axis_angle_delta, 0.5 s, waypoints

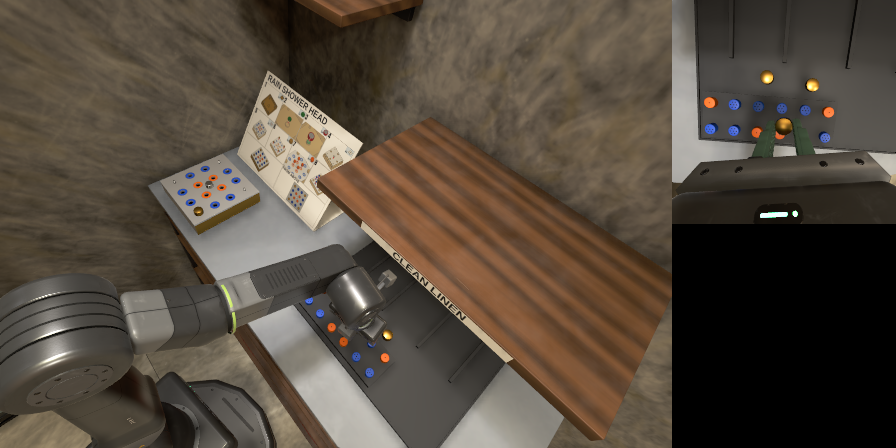R 492 -207 89, 22 -3 -98, -1 -100 3, 24. Base. Camera 216 -278 803, 52 32 -79, 63 -77 10

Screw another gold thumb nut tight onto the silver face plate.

position: 2.9 20.6 -0.1; rotation: 0.04 0.08 1.00 31.4; gripper: 0.0
base: 0.0 0.0 0.0
